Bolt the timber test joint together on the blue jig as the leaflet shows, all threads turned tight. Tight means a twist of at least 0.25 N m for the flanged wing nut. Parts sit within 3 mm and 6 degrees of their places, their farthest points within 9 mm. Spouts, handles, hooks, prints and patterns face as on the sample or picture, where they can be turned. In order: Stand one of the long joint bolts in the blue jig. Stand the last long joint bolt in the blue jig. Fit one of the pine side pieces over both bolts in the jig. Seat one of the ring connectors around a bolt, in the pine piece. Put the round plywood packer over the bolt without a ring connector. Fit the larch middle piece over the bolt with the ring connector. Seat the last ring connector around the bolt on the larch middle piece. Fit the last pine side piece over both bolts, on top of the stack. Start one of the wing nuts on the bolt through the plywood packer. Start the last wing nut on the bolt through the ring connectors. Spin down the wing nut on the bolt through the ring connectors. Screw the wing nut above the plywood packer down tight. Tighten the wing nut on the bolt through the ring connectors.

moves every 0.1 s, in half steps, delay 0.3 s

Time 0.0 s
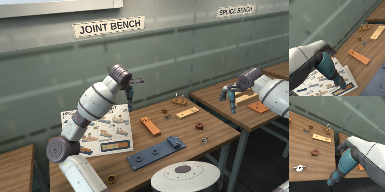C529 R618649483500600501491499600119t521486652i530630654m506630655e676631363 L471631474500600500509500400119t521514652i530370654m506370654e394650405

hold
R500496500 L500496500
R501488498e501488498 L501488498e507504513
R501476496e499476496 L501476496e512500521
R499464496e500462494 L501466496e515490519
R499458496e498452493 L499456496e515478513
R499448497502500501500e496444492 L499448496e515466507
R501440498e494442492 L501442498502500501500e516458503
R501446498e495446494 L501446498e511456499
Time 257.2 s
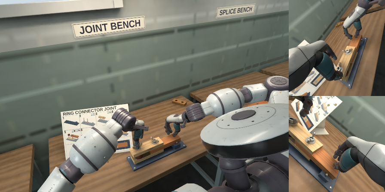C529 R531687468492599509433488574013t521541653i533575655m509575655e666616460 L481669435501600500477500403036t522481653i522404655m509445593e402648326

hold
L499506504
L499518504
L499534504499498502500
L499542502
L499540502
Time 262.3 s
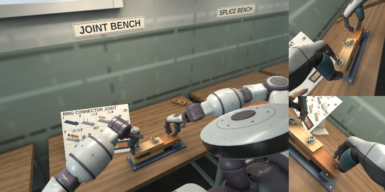C529 R531687468492599509433488574013t522541653i533575655m509575655e666616460 L477680435500600500478499402037t522481653i521403654m509445593e402652321

L503502461
Rt502488503 L490502461i501503500
L475502467i501504500
Rt501487502 L465504474i501506500
L458504489i500507500
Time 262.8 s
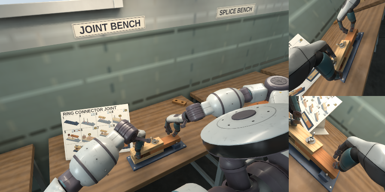C529 R531687468492599508433488574012t522542654i533575655m509575655e666615460 L483680427499600500478500402039t522481653i520398655m509445593e401651318

Rt501486502 L455502502i500506500
L455502517i500504500
L460502530
L473504540
L486506545i499500500e501500534
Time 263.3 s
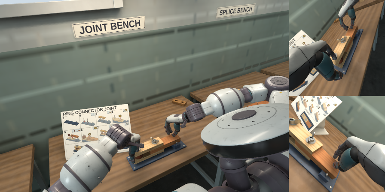C529 R531687468492599509433488574012t522542653i533575655m509575655e666616460 L475680421500600500477500403036t522481653i522404655m509445593e401649306

Rt501486503 L501506547i499498500
L513506544
L527506537i499495500
L536506529i498491500
L543508517i498487500
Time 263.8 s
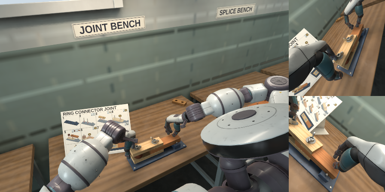C529 R531687468492599509433488574013t521541653i533575655m509575655e666615460 L470680430500600500477500403034t522481653i522408655m509445593e401650311

L550508505i497482501
L553512489i497482501
L537508476
Rt501486502 L519502464i500499500
L504500460i501503500
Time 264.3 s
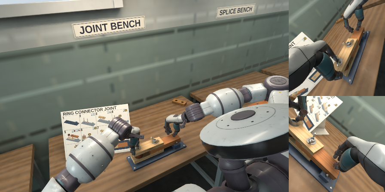C529 R530687468492599509433488574013t520541653i533575655m509575655e666615460 L478679434500600500478500402036t522481653i521404654m509445593e402651321

Rt500486502 L492502460i501506500
L478502464i501508500
L466502475i501509500e494484444
L457502486i501509500
L453502501i500508500
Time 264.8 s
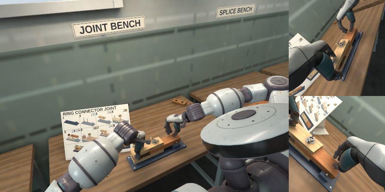C529 R531687468492599509434488574013t522541653i533575655m509575655e666615460 L483680425499600500478500403041t522481653i521395654m509445593e401651316

L455502515i500506500
L462504528i499503500
L470504537
Rt501486503 L483506546i499499500
R500530503 L492506548i498496500
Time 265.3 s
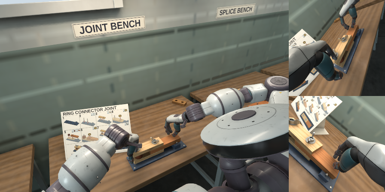C529 R531687468492599509434488574013t521541653i533575655m509575655e666616460 L473680422500600500477500403035t522481653i522406655m509445593e401649306

L495508535i497492500
Rt501486503 L495508522i497488500
Li496485500
Li496484500
Li497483500
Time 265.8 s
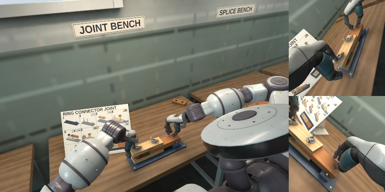C529 R531687468492599509433488574012t521542653i533575655m509575655e666616460 L471680430500600500477500403031t522481653i523414654m509445593e401651312

R500530503 Li497484500
Rt501486503
hold
Li499498500
Li499501500
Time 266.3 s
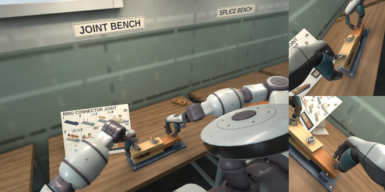C529 R531687468492599509433488574013t521541653i533575655m509575655e666616460 L470680431500600500477500403038t522481653i521399654m509445593e401651312

R502522501t501483503i500503500m500503500 L500496503t500496500i501501500
R502492501t501479503i500506500m500507500 L500478500t500493500i501506500
R505458504t501474502i500509500m500510500e510480490 L501462498500494500500t499490500i501509500
R518428510501500498500t500475500i500511500m500511500e525462479 L504458498500474500500t500497500i501512500
R536414516498500496500t499496499i500511500m500511500 L507468501500454500500t500498500i501512500
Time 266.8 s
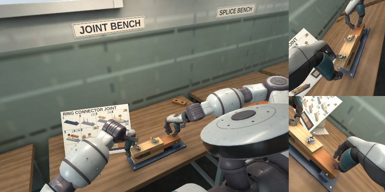C529 R531687468492599508434489574015t521540653i533576655m509577655e666616460 L470680431500600500478500402038t522479653i520396654m509445593e401651313

R557426528495500496500t499502498i500511500m500511500 L509482505500442500500t500498500i500505500e503486544
R571440540494500495500t500503499i500510500m500510500 L511490509500436500500t500498500i501504500e506486556
R581454546494500495500i500507500e574530460 L513494513499432502500t500501500i500501500e507486570
R584460545494500495500t500499500 L516496513499432502500t501494499i501508499m500500498
R584476545494500495500 L519498515499432502500t500499500i500500501m500501500
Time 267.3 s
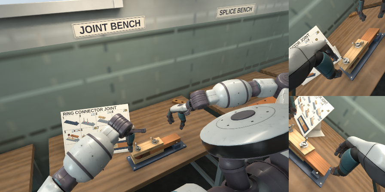C529 R539670473495600507433491574054t521518654i533593655m509594655e674610454 L471672431501600500510500401025t521472653i522410654m509445593e401647318

R574488539494500495500 L520500516499432502500t500498500i500501500e525486605
R550510528494500495500 L517502517499432502500t500491499i501508499m500500499e529456601
R527524514 L516502515497432503500t500501500i500501500m500500501e528424590
L516504513497432503500e533406583
L512504510499432502500e537406574
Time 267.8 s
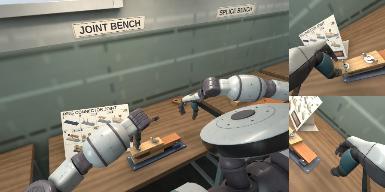C529 R560663483499600501433498574060t522517654i534598655m509598655e691617444 L475671434502600500565499424020t522470653i523413655m509446592e405645339

Re498488499 L509506508499434502500e539406566
Re497498500 L505506507499440502500e540408553
R500506500 L503514503497456503500e531434538
R499498502500500500500 L502506504499472502500e523462526
R500500500 L502506501
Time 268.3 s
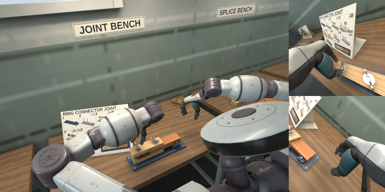C529 R562666484500600500433499574060t522517654i534598655m509598655e693617442 L478672437502600500596499473020t522471653i523414655m509446593e413623358

L500502500500496500500
hold
hold
hold
hold
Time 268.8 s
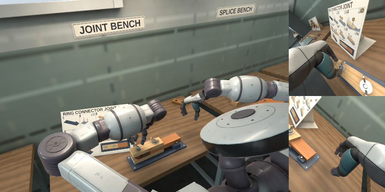C529 R562666484500600500433500574060t522517654i534598655m509598655e693618443 L478674438501600500600499491020t522471653i523414655m509446593e417614363

L501500498
L503500497
hold
hold
hold
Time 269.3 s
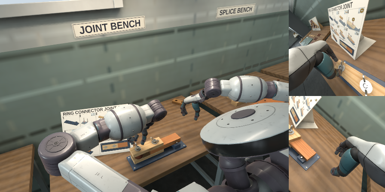C529 R562666484500600500433500574060t522517654i534598655m509598655e693618443 L479674437501600500600500490020t522471653i523414655m509446593e417615363

L500502500500510500500t500497500i500503500e499478489
L500506500500522500500t500498500m500500499e501456477
L498514499500524500500t500490498i501510498m500500497e500454474
L498524499500518500500t500499500i500501500m500499500e500468482
L497530500500510500500t500496499i501505499m500499500e505468491
L497534500500504500500t501491498i502509498m500500497e508468496
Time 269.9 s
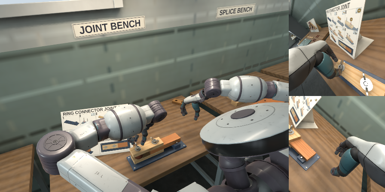C529 R562666484500600500433500574060t522517654i534598655m509598655e693618443 L479674437500600500599500483018t522469653i523416655m509446593e417610361

L500522500t500502501i500497501m500500501e504482498
Le501492498
Lt499507502i498491502
Li499497500
L500500500500506500500t500501500
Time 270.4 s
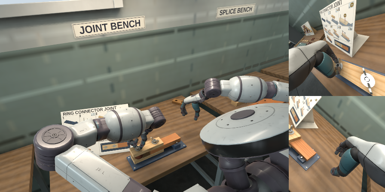C529 R562666484500600500433500574060t522517654i534598655m509598655e693618443 L478681437500600500597500475006t522461652i524424653m509446590e419603359

L500500500500534500500i500501500
L500500500500566500500e465512435
L497500497501584498500
L497500497501590498500e454524398
L498500499501590498500
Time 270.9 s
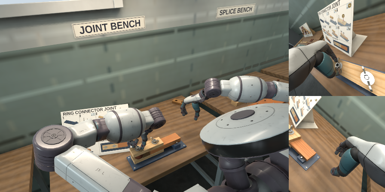C529 R562666484500600500433500574060t522517654i534598655m509598655e693618443 L479681437500600499594500466016t521468653i523416655m509445593e417603357

L499498502501588498500i500501499e463532400
L499500502503578497500
L497500500503566497500
L497500500503558497500t499499500i500501500e486522445
L499498502501556498500
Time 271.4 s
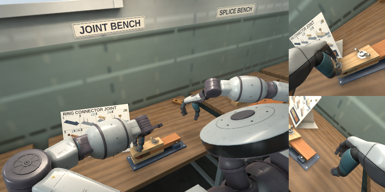C529 R562666484500600500433500574060t522517654i534598655m509598655e693618442 L479681437499600498545499411017t522468653i523416655m509445593e407609335

L500498500501556498500t500495499i501504499m500500498
L499500502501556498500t500491498i501508498m500501496
L499500502500556497500t500493499i501506499e494512479
L497498500500556497500i500504499m500500496
L500500500500558497500t498498500i500502500m500500496
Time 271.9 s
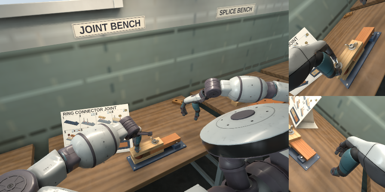C529 R562666484500600500433500574060t522517654i534598655m509598655e693618442 L479681437499600499493499400016t522467653i523417655m509445593e404614322

L501500498500558497500t495500500m500500496
L503500500500558497500t493501500i501503500m500500497e500514516
L502500501500494500500t490502500m500500499e500500500
L504500498i501504499m500500501e501494496
Lm500500502
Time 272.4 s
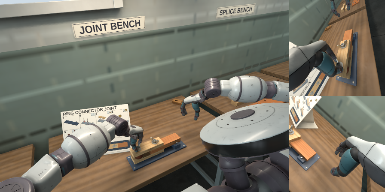C529 R562666484500600500433500574060t522517654i534598655m509598655e693618443 L478681437499600500447500415012t532463653i523416655m509446586e403618320

Lm500500502
hold
L503500500500500500500t492501500m500500501
L501500498500478500500t492502500i500501500m500500502
L501498498500454500500t492504500i500499500m500500503
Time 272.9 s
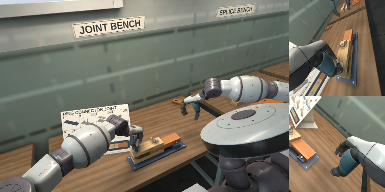C529 R562666484500600500433500574060t522517654i534598655m509598655e693618442 L478681437499600500451500413013t531464653i523417655m509446587e403617320

L501480498500460500500t492506500i499497500m500501504
L500460500502480501500i499496500m499500503e506476499
L503448503502482501500t496504500m499500503e509466505
L508446506500466500500i500499500m500499502
L516456508500450500500t499501500
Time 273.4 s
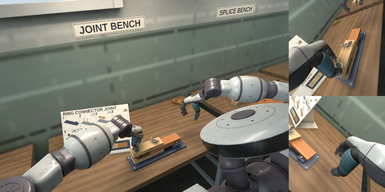C529 R562666484500600500433500574060t522517654i534598655m509598655e693618442 L478680437500600500472500404017t524468653i523416655m509446590e403616319

L524470512500438500500t501500500
L533480517500432503500t501499500e528448577
L539486522499430502500e540440597
L548492524499432502500e554432611
L554496526500432503500
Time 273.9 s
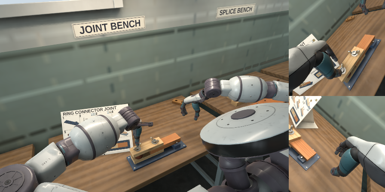C529 R562666484500600500433500574060t522517654i534598655m509598655e693618443 L481668439500600500506500400022t521471653i522413655m509446593e406607325

L557500525500430503500
L555502527499430502500e580456627
L548508524499430502500e583462617
L540514520499432502500e582472605
L531518515499432502500e574488593
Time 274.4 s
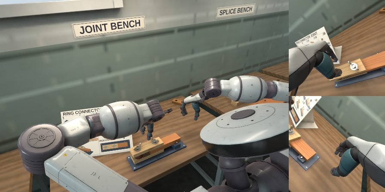C529 R562666484500600500433500574060t522517654i534598655m509598655e693618443 L493666444500600500562500422021t521471653i522413655m509446593e419593352

L524520512499434502500e565498581
L516526508499448502500e549504560
L510528503499468502500
L504520501497484500500
hold
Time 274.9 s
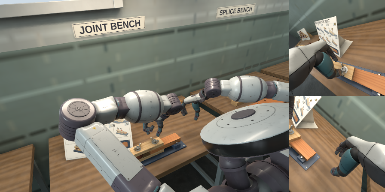C529 R562666484500600500433500574060t522517654i534598655m509598655e693618443 L502669449501600501596500471021t521471653i522413655m509446593e437587377

hold
hold
L500502500500490500500t500499500i500501500
L501504498500478500500
L501506498500466500500t501494499i501506499m500500499e523494519
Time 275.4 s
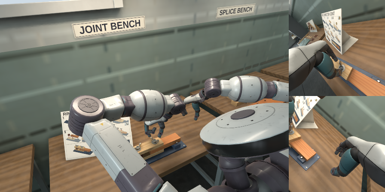C529 R562666484500600500433500574060t522517654i534598655m509598655e693618443 L503673450500600500599500487021t521471653i522413655m509446593e441589382

L500510497500460500500t500499500i500501500m499500500e537472517
L500516497499466502500t500498500i500502500e533476517
L503524497499478502500t500491498i501509498m500500498e520496516
L500532497500488500500t499500500i499500500m500500501
L497532500t500497500i500503500m501500500
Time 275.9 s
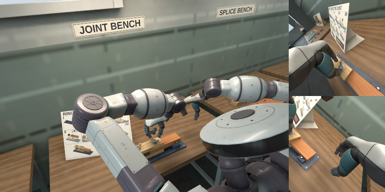C529 R562666484500600500433500574060t522517654i534598655m509598655e693618443 L503674449500600500600500508016t522467653i523417654m509446592e445587385

L499520502500500500500t500505501i499496501m500500501
hold
L501500498
Lt500501500
hold
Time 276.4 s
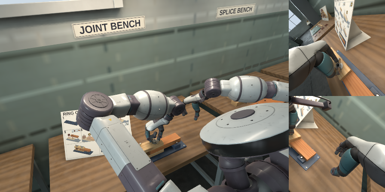C529 R562666484500600500433500574060t522517654i534598655m509598655e693618443 L503681449500600500598500519012t521465653i523419654m509446593e448588388

hold
hold
L497500500
hold
hold
hold
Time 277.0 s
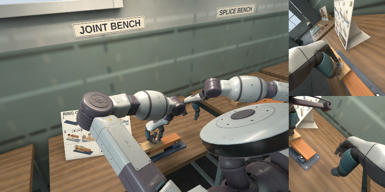C529 R562666484500600500433500574060t522517654i534598655m509598655e693618443 L503681449500600500598500518015t521467653i523417655m509446593e448588388

L500500500500534500500
L500500500500570500500e469490465
L500498497500588500500
L500498497501590498500e448494440
L498498499501590498500
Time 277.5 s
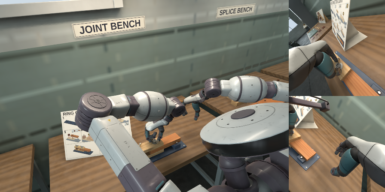C529 R562666484500600500433500574060t522517654i534598655m509598655e693618442 L503681449500600500600500504015t521467653i523417655m509446593e447588387

L498498499501590498500e433510424
L498498499501590498500t498500500
L498500499503588497500e432524416
L498500499503576497500
L498498499503564497500
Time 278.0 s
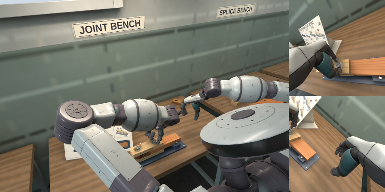C529 R562666484500600500433500574060t522517654i534598655m509598655e693618442 L503681449499600499573500432016t522468653i523417655m509446593e434588373

L499500502501558498500e457528445
L499500502501558498500t498499500
L499500502501556498500e469518452
L497500500501556498500i500500501
L497500500501556498500
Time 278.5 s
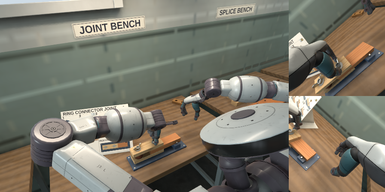C529 R562666484500600500433500574060t522517654i534598655m509598655e693618442 L503681449499600500521500402016t522468653i523416655m509446593e420594356

L498500499500556497500i500501500e481520469
L499500502500556497500
L499500502501558498500e488514483
L499500502501556498500
L500500500500556497500t499500501i501502500
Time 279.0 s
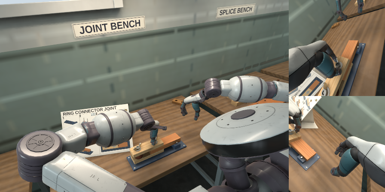C529 R562666484500600500433500574060t522517654i534598655m509598655e693618442 L503681449499600500473500404016t521467653i522415655m509446593e414599347

L500500500500556497500
L499500502498556499500i500503499
L500500500498556499500t499500500i500503499
L500500500498556499500t499500499e500544528
L500500500500556500500
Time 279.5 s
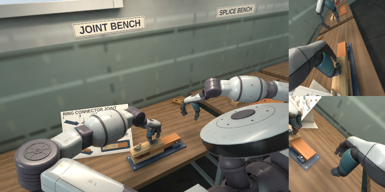C529 R562666484500600500433500574060t522517654i534598655m509598655e693618443 L503681449500600501430500428016t521467654i523415655m509446593e411606345

L501500498500556500500i501504499
L501500498500558500500
L501500498498558499500e516528547
L501500498500556500500i501505499
L500500497499554502500t496499499
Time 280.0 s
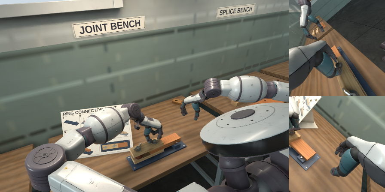C529 R562666484500600500433500574060t522517654i534598655m509598655e693618443 L503681449500600500405500469017t522468654i522415655m509446593e411617352

L501500496499544502500
L501500496497530500500t494498499i501506499e516504531
L499500494499522502500t494499499i501505499
L500498497502494501500t495494499i501507499m500500499
Lt496491498i502511497m500501496
